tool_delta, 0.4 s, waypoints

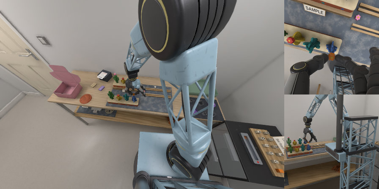R -74 663 500, -2 100 0, 100 2 9, 16, tips 0 -21 175, 30 108 170, 0 19 178, -30 98 175. Camera 1650, 0 81 59, 100 0 0

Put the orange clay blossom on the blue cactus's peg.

R499498505501500500485t500506498i500492504m500489496r500496502
